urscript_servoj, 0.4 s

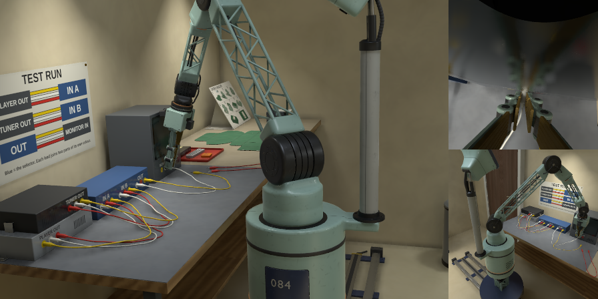R joints 136 39 102 24 29 -66, -532 -630 861, -1 -29 -96, -100 2 0, 11. Torso joints 16. Base. Camera 1545 311 1434, -92 -31 -23, -31 95 -5
servoj([2.3802, 0.6759, 1.7871, 0.4265, 0.5075, -1.1456])
rq_move(239)
set_torso([0.016])
set_base([0.000, 0.000, 0.0000])

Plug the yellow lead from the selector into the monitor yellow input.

servoj([2.3825, 0.6686, 1.7829, 0.4000, 0.5239, -1.1224])
rq_move(223)
set_base([0.000, 0.000, 0.0003])
